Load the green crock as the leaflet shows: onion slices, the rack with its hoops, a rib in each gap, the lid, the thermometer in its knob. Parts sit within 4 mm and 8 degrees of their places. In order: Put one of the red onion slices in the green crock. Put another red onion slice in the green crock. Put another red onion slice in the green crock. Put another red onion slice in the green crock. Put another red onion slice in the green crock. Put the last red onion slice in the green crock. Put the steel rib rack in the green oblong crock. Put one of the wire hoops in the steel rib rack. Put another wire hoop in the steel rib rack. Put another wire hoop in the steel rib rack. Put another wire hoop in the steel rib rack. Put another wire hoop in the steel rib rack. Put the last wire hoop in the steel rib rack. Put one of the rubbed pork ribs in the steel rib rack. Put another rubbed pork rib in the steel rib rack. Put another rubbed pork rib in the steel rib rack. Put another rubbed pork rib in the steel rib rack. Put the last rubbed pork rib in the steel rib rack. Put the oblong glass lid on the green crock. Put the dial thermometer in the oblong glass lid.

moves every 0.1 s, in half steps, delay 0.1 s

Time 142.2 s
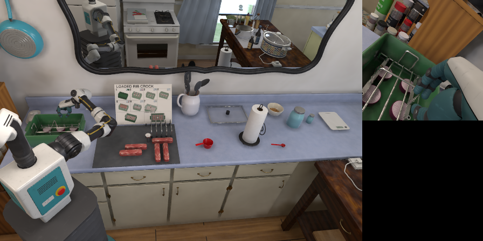C541 R326784572473596491404472492014t515532624i524561625m506561625r490540566l479539559e412753519

B478481493
B475479492
B473477491
B471475491
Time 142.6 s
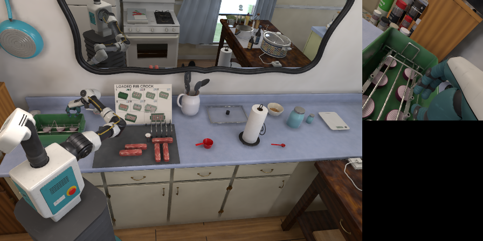C541 R341784574472596492404472494014t515532624i524561625m506561625r490540566l479539559e426753519

B469474491
B468473491
B466471490
B465471489
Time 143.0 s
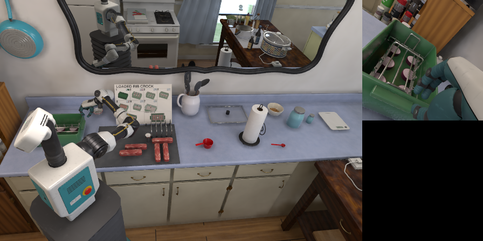C541 R363784577472596493404472497014t515532624i524561625m506561625r490540566l479539559e446753519

B464470489
B465470489
B464469489
B465470489
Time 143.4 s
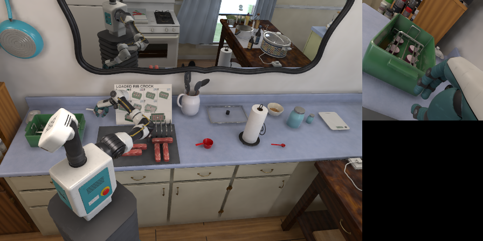C541 R387784578472596494404472500014t515532624i524561625m506561625r490540566l479539559e469753519

R499498497 B465471490
B466471490
B468472490
B469474490
